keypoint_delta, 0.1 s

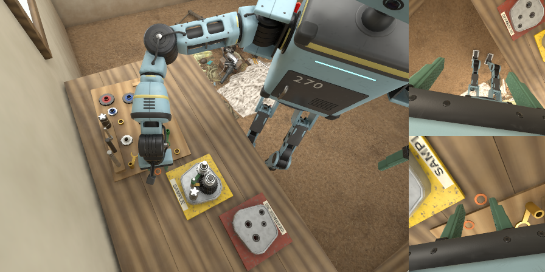R -103 812 286, 0 100 0, -98 0 -19, 44. L 517 443 161, 0 100 0, -94 0 34, 110. Base. Camera 1624, 8 88 47, 100 -9 0

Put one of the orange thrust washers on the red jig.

R498508504497500509502500492 L500500500 B500500500
